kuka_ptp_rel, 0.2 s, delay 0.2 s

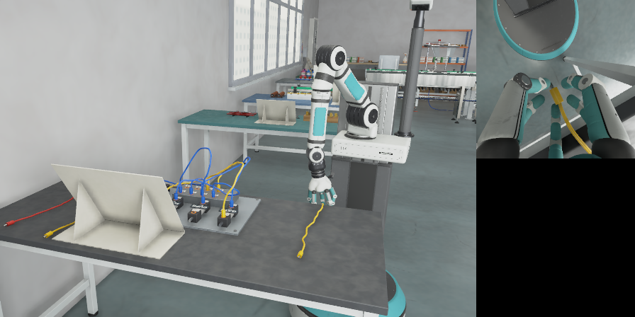R joints 28 37 141 35 13 -78, 305 -93 780, -7 19 -98, 97 25 -2, 41, tips 0 -28 147, 27 -9 147, 17 23 146, -16 23 147, -27 -9 147. Torso joints 704. Base. Camera 1965 275 1499, -86 -41 -29, -43 90 1

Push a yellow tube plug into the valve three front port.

PTP_REL {A1 -0.10, A2 -0.25, A3 0.01, A4 -0.48, A5 0.20, A6 0.60}
GRIP(40.9)
